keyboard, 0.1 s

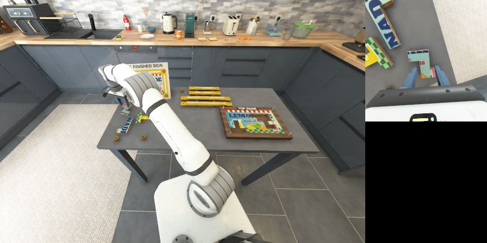R -387 547 605, 0 100 0, -95 0 32, 45. Base. Head -18 50. Camera 595, 0 77 64, 100 0 0

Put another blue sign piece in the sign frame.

> d1 f7 s2
